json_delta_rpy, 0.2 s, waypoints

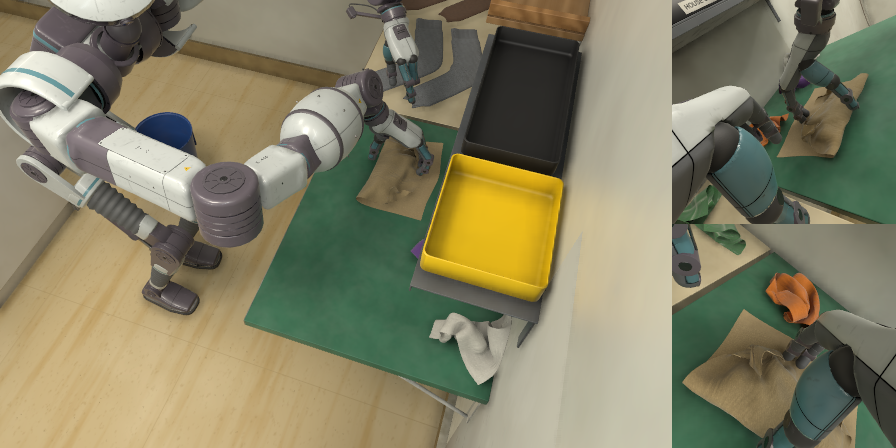R 764 128 830, -7 0 -100, 99 9 -7, 105, tips 21 -4 153, 30 121 155, 5 121 155. L 722 310 899, 18 -20 -96, -64 72 -27, 60, tips 21 -3 153, 21 -113 155, 9 -54 93. Base. Camera 931 -805 1918, -19 53 -83, 95 32 -1

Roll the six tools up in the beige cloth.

{"right": {"position": {"x": -2.2, "y": 0.3, "z": -3.0}, "rotation": {"roll": 0.0, "pitch": 0.0, "yaw": -0.5}, "thumb": {"thumb_x": 0.1, "thumb_y": 0.1, "thumb_z": 0.0}, "index": {"index_x": -0.1, "index_y": -0.1, "index_z": 0.0}, "middle": {"middle_x": -0.1, "middle_y": 0.2, "middle_z": 0.0}}, "left": {"position": {"x": 0.1, "y": 0.0, "z": -0.1}, "thumb": {"thumb_x": 0.1, "thumb_y": 0.1, "thumb_z": 0.0}, "index": {"index_x": 0.1, "index_y": -0.3, "index_z": 0.0}, "middle": {"middle_x": 0.0, "middle_y": 0.1, "middle_z": 0.2}}, "base": {"forward": 0.2, "left": 0.1, "turn_left": 0.0}}
